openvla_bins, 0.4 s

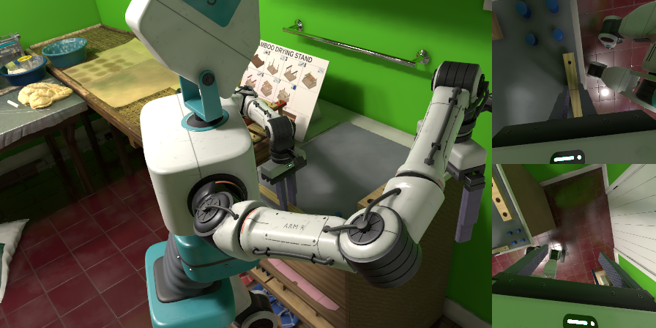R 359 86 871, 13 82 56, 24 52 -82, 128. L 124 119 1385, 14 82 55, -79 43 -44, 23. Base. Camera 923, -13 -82 -56

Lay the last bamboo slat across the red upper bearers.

128 128 128 128 128 128 255 121 73 99 129 122 128 0 128 128 128
